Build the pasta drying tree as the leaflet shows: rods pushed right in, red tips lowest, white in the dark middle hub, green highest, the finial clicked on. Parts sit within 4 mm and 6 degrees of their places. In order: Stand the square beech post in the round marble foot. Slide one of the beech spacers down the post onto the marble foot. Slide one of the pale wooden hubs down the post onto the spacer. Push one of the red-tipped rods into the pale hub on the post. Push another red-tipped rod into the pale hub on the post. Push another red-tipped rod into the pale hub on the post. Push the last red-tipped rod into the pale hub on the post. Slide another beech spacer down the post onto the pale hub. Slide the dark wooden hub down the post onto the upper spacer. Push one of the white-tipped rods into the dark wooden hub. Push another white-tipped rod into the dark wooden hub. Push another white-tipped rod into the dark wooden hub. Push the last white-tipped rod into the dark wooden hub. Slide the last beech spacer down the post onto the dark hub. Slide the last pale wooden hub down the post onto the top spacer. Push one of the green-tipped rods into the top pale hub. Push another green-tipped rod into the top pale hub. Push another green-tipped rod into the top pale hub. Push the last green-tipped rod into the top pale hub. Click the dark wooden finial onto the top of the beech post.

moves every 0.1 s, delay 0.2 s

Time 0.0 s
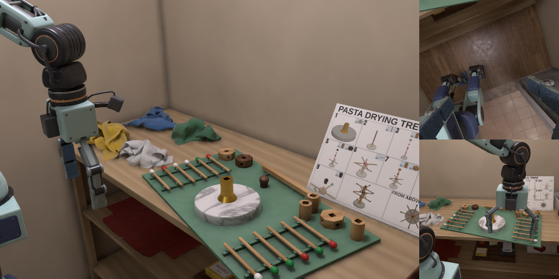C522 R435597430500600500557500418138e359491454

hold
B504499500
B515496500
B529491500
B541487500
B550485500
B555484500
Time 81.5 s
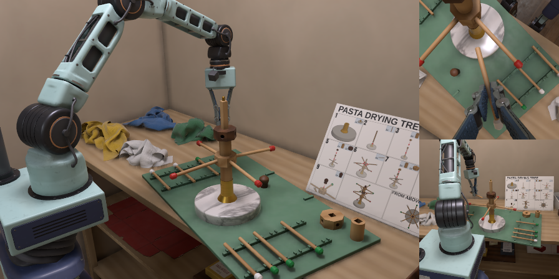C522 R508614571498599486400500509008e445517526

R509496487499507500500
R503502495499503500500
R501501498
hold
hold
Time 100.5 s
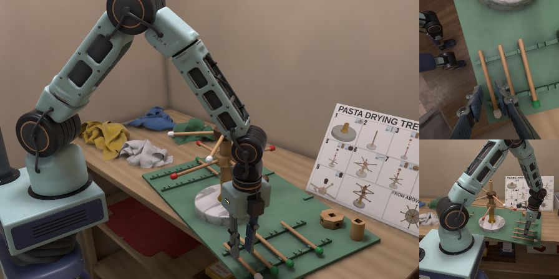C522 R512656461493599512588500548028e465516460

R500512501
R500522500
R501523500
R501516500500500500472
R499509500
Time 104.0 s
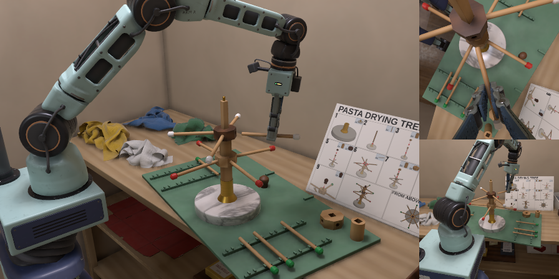C522 R537607521486599504528500596008e468516485

R490500503
R491501503
R490500503
R489500503
R490500503
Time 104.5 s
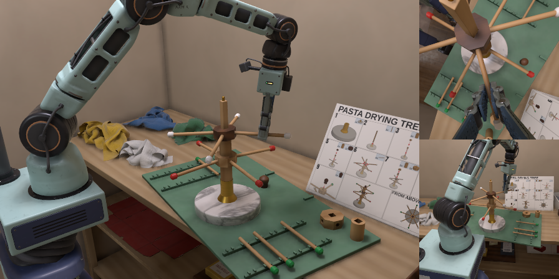C522 R531607523486599504527500596008e464513485

hold
R498500500
hold
hold
R500500500500500500520
hold
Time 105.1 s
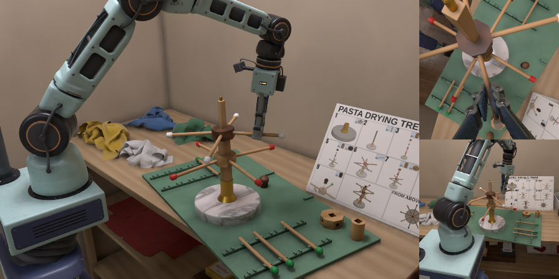C522 R528607523486599504527500596008e462511485

hold
hold
hold
hold
R500495500
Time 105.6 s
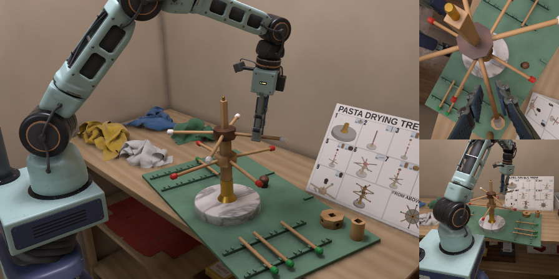C522 R528607523486599504527500596028e462511485

R501485500
R503481498500505501500
R506484496501514502500
R511489491502523503500
R518490485502529505500
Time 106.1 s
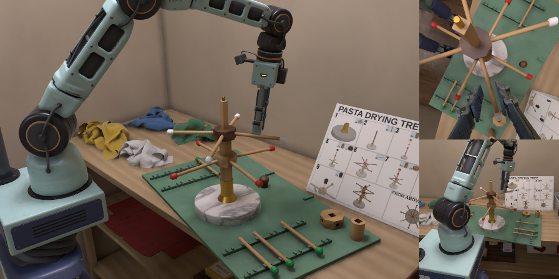C522 R529600523485599506536500593028e462511484

R523492481504533505500
R526500480505534505500
R528507478505535504500
R529515478505534504500
R529521477506534503520
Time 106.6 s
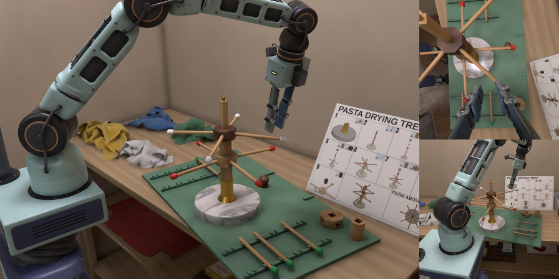C522 R543599511486596524587500549028e468516478

R529527476506535501500
R529532475507535500500
R529535475507534499500
R530539472506535499500
R530541472506535498500
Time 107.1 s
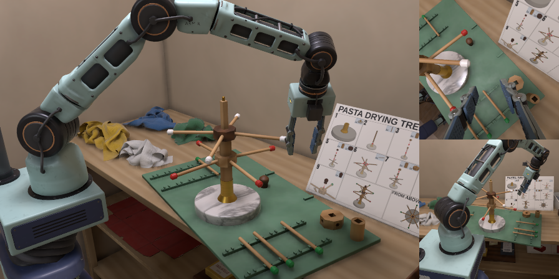C522 R558614499502592539600501493048e473522470

R530541472506535497500
R531542472506535496500
R530540475505534495500
R529540480504533494500e509513500
R524533488502527495500e509513505
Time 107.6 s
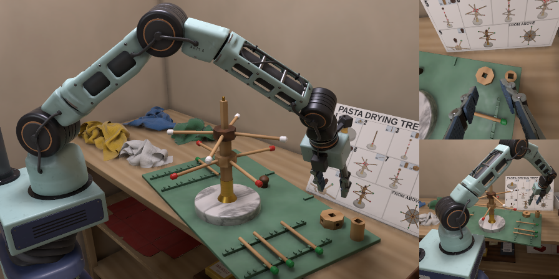C522 R574636484532587538574502433048e477529463

R516524498501517497500e508511505
R508514503500508498500
R503506503
hold
hold
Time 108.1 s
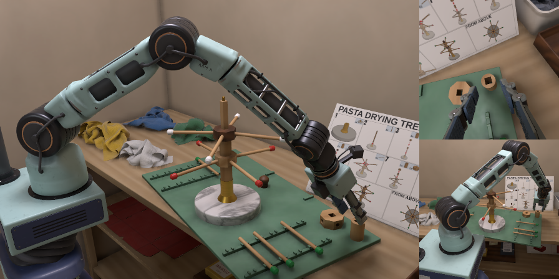C522 R582648482546584529552501414048e481534465

R504508503
R509516506500499500500
R512522508500498500500
R512523508
R510518507
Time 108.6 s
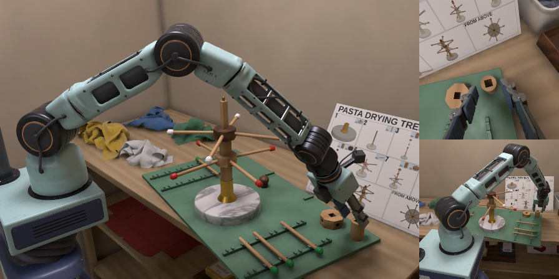C522 R585654484546584529553501415048e485540465

R507512505500500499460
R503505502499500499460
R500501500500500500460
R500499500500500500461
hold
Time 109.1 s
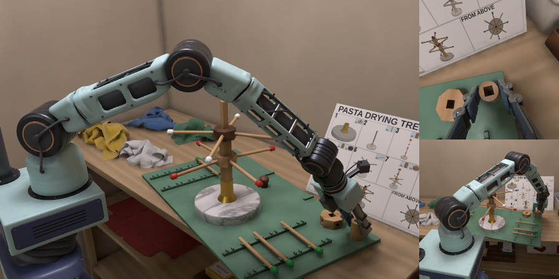C522 R589659486546584529554500416027e488546467

hold
R500498500
R500489500
R498476501500499500500
R491462506500493500500
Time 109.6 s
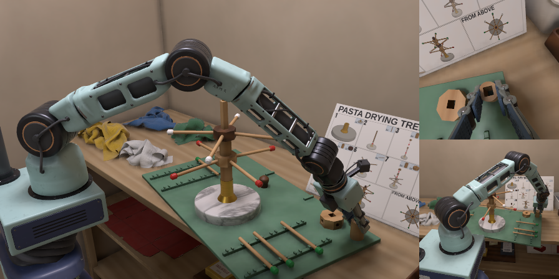C522 R589658486546584529554500416026e487545467

R484453512500486500500
R478446515500482501500
R474443518500481501500
R471442521500480501500
R468444522501480501500e476471504
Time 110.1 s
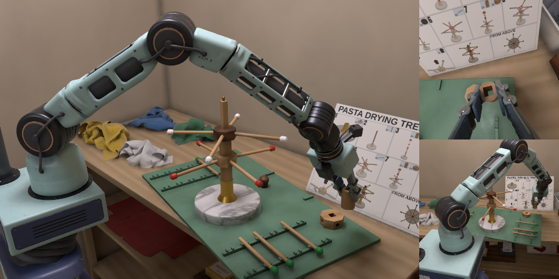C522 R580632492538584539572499431026e477528466

R466445523501480501500
R463448523500480501500
R461450523500479501500
R459451524500478501500
R456454525500478501500
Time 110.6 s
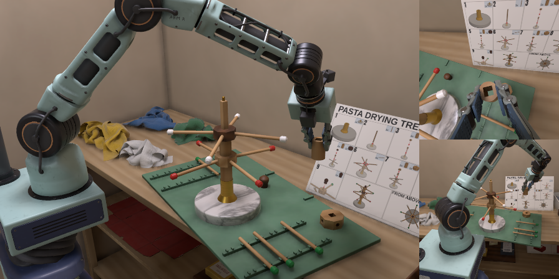C522 R560602505521584550592499462026e463513468

R454456525501478501500
R451459525501477501500
R449461525500476501500
R446464524500475501500
R445467523500474501500
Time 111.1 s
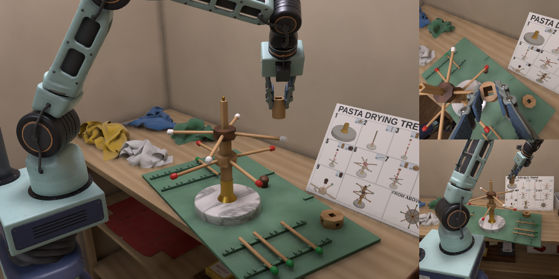C522 R535579518499584554600499502026e450503471

R445471521500474502500
R448476518500475502500
R461487513500481501500
R476496507500488501500
R489500503
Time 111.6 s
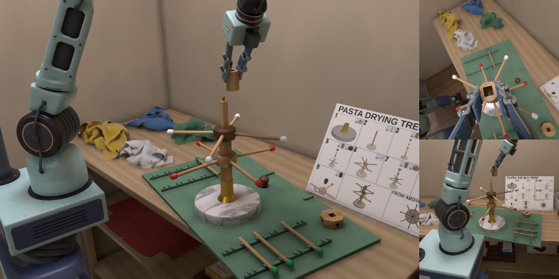C522 R507565529475584548589500546026e440498475

hold
hold
hold
R500511501501499500500
R500521501
R501521501500500501500
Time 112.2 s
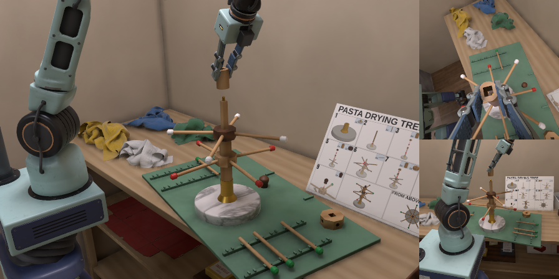C522 R505566529473584548588500548026e440498475

R501516500
R500515500
R499513500
R500508500
hold
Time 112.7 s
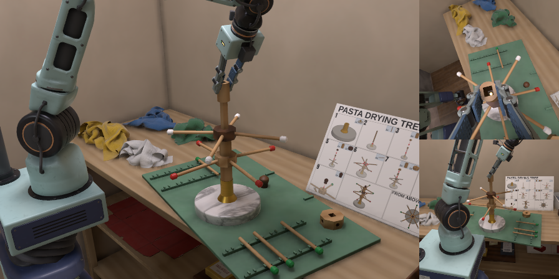C522 R505576530472583548587501549026e442499475

hold
hold
R500513500
R500527500
R501534500
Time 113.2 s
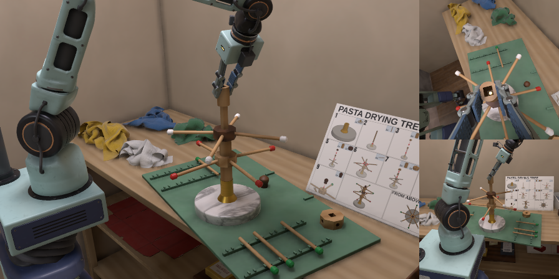C522 R505579529472584547587501549026e443499475

R500535499
R500527499
R500515500
R500506500
hold
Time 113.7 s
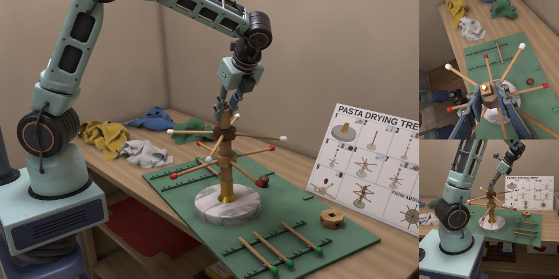C522 R505595529472583548587501549026e447501474

hold
R500501500500500500522
hold
hold
R500500500
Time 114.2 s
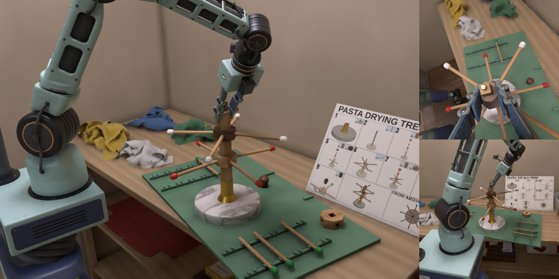C522 R505595529472583548587501549035e447501474

hold
hold
R502495497
R505486492
R510482487499500499500
R517484485497500498500
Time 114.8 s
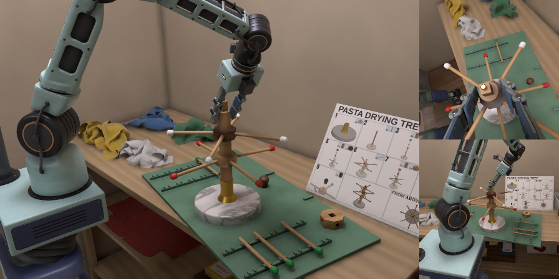C522 R506593529472583548587501549048e447501474

R528495484495504498500
R541508483494511497500
R550519480493518497500
R551526478493522497500
R549530479493523497530
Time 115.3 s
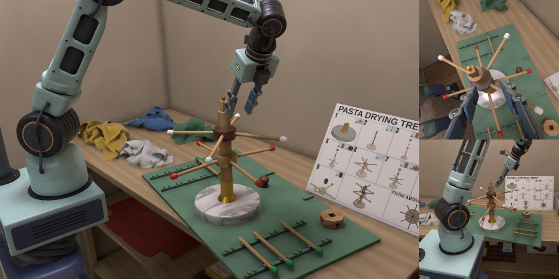C522 R521591519481588543592501539048e453505473

R547534479494523498500
R545537480495523498500
R543541480495522499500
R540544483497520499500
R538547485498519499500
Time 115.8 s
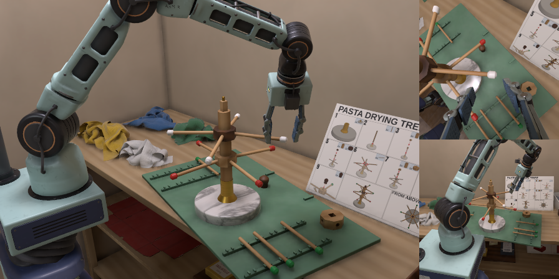C522 R547609508500593537600501497074e467515474

R536549486499518499500
R534550489500517499500
R531551490500517499500
R528548493500516498500
R521540497500512498500
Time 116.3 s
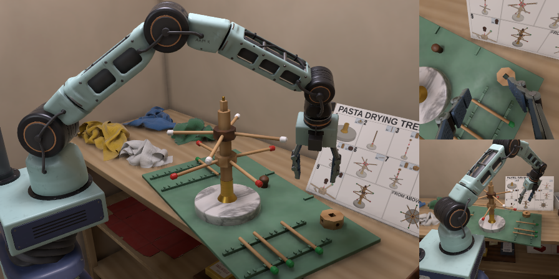C522 R567635500511594532593502464078e482533474

R512530501
R505517502
hold
hold
hold
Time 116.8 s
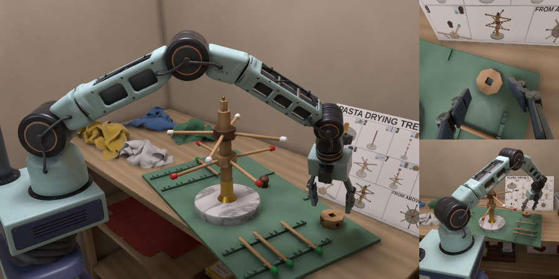C522 R575651499516594531588501452078e487543475

hold
R502509503
R504519507
R505525509
R505525509
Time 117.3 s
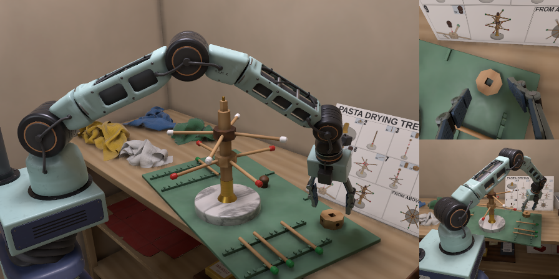C522 R575654500516594531588500452078e488546475

R503520506
R502513504500501500460
R501506502500501500460
R501501500500500499460
R500499500500500499460
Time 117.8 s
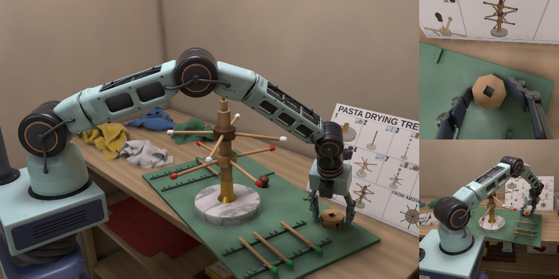C522 R577664503516594530587501452074e491553477

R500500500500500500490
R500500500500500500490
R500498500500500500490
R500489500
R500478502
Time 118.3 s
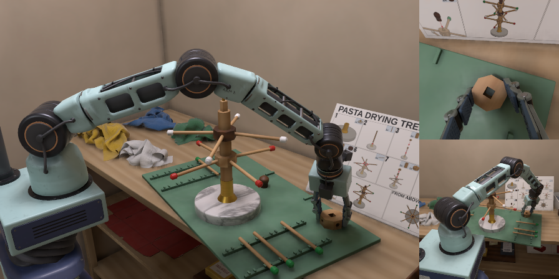C522 R577664503517594530587500452060e491553477

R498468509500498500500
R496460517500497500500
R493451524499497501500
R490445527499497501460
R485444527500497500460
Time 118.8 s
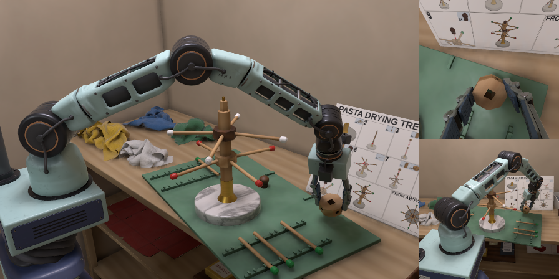C522 R576648508516594531589500454061e486541480

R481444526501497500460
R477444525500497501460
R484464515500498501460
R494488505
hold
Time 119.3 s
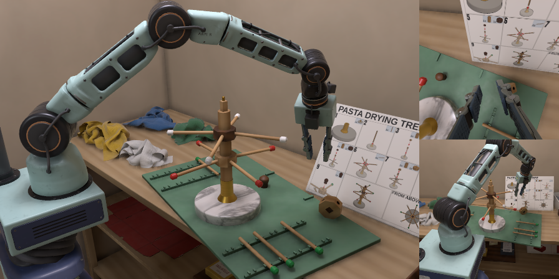C522 R567618523515594531591499458019e474524486

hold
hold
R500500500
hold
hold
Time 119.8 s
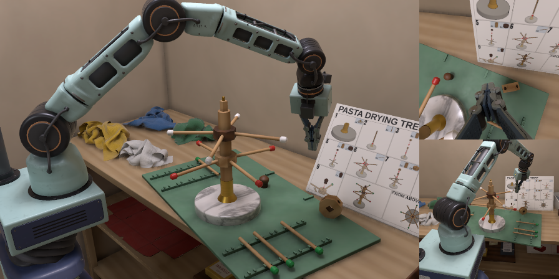C522 R566617523514594532591500459000e474524485

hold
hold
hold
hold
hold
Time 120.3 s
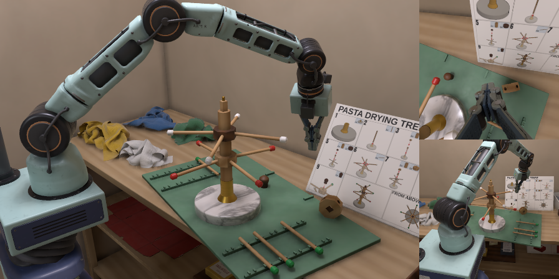C522 R566617523514594532591500459000e474524485

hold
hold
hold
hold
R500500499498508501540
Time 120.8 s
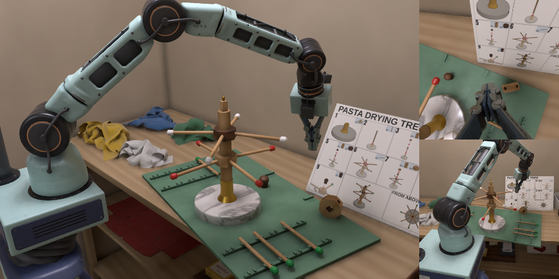C522 R566617523514594532591500459000e474524485

R499502497496517502540
R498504495495525503540
R498506492494532504540
R497508490494535506540
R497509488495537507539
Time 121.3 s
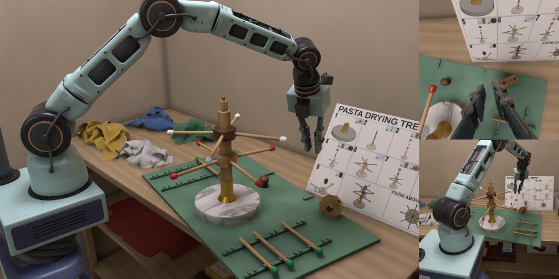C522 R566619521518596521575500434032e471522493

R497510487496538508500
R497510487497537508500
R498510487498537509500
R499511488499537509500
R499511487500537509500
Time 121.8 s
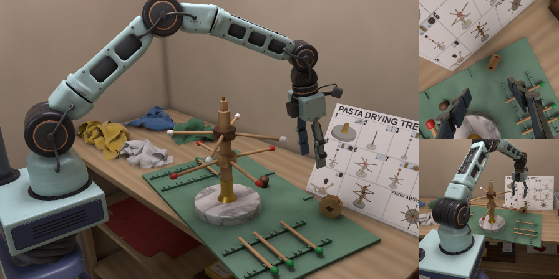C522 R564624514512599502514501401078e473528503

R500511488502537509500
R501511488503537508500
R502511489504536508500
R502511491506536507500
R503511491507537506500
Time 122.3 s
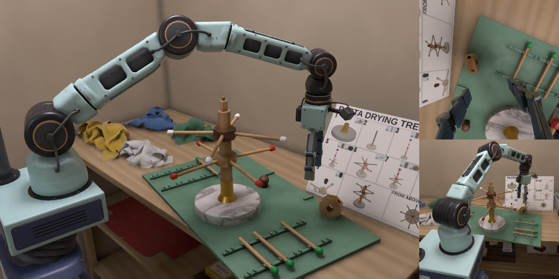C522 R564629508496600502447500415078e482541501

R504511492508537505500
R505511493508536505500
R506511493509536504500
R507512494510536502500
R507512495511537500500
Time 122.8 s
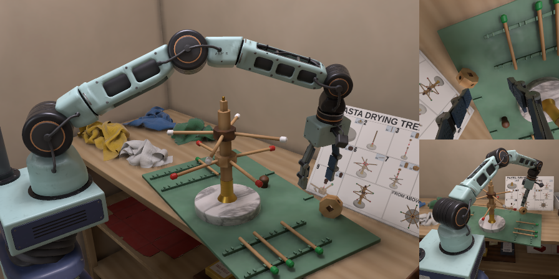C522 R566635503493597521405499470078e486545493

R508512496511536499500e493485496
R508512497511533498500
R507512498510528496500
R507517500513517495500
R508520502515507493500
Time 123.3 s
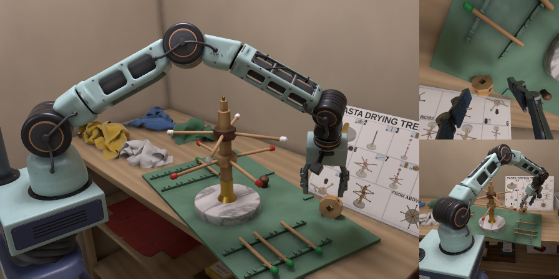C522 R570642501514591540406499535078e483538489

R508519503513502493500
R505513506508500495500
R502507506
hold
hold
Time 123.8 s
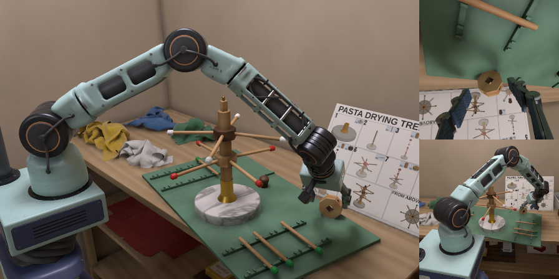C522 R573651503528579555411499546078e486542480

hold
R501500501501500500500 B499500500
R503500502 B497500500
R506500504 B494500500
R508499506 B490500500
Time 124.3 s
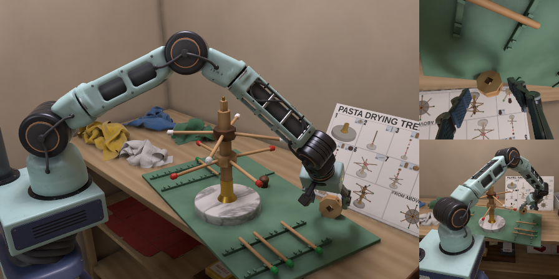C522 R574651503528579555411499546078e486543479

R509500507 B488500500
R510500507 B487500500
R511500507 B487500500
R509500507 B488500500
R508500506 B489500500
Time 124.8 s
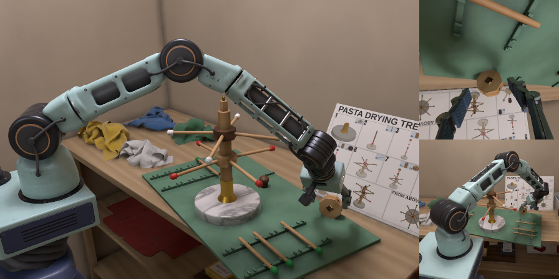C522 R574651503527579555411499546078e483547478

R506500504 B492500500
R504501502 B496500500
hold
hold
R500499500
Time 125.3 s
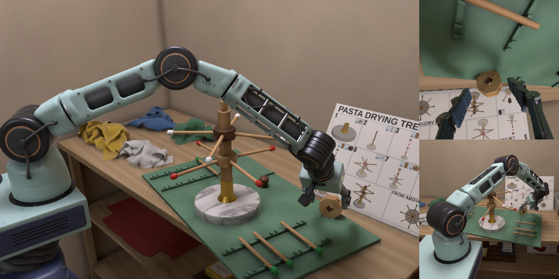C522 R574651503528579555411499546078e481550476

hold
hold
hold
R503507505
R505515511
R507521515
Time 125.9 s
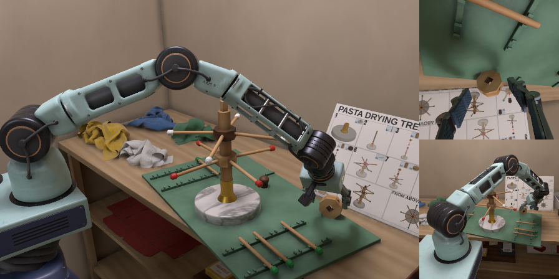C522 R574651503528579555411499546078e481551477

R507520515499500499500
R505516512
R504510507500501499460
R502505503500501500460
R500502501500500500460
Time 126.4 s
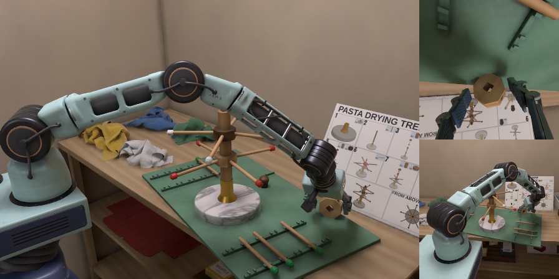C522 R577661510528579554411500546078e484559480

R500500500500500500460
R500500500500500500490
R500500500500500500490
R500498500500500500490
R500490500
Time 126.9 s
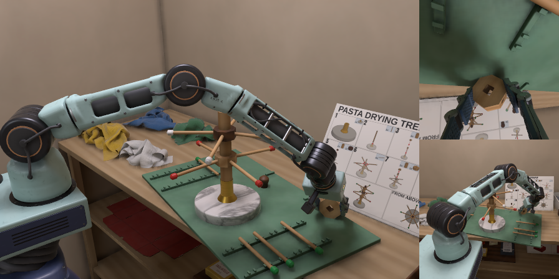C522 R578662511528579554411500546059e484560480

R498481500500498500500
R490473498500493500500
R482467495498487501500
R471461492494484503500
R463454491490483504500
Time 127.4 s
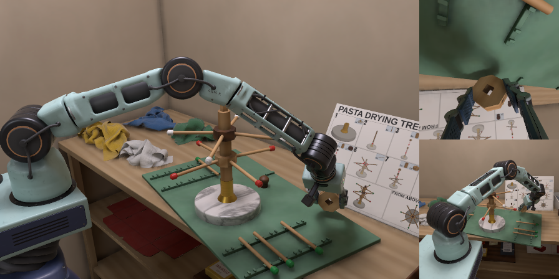C522 R575653510525579556408501540058e481552479

R458452491488483505500
R457453490487484504500
R457455491487484504500
R455453492486483503500
R455454492485483502500
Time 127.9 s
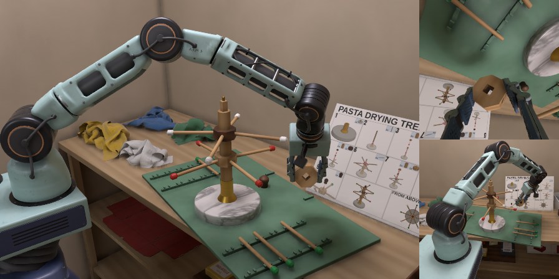C522 R554628505505590544401500511058e469529485

R455455493485483501500
R455455495483482500500
R455455498482480498500
R455454501480479496500
R456455504479478494500
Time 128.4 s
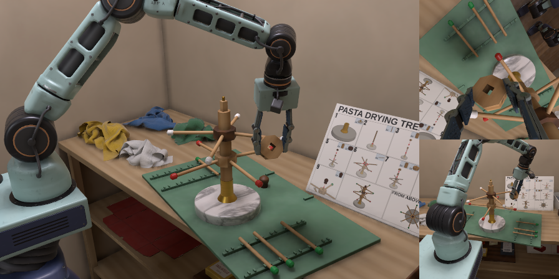C522 R529603502495599516402499479058e445508493

R459457510478476491500
R463459516477474488500
R471465522478474485500
R480470528480475482500
R487475534482474480500
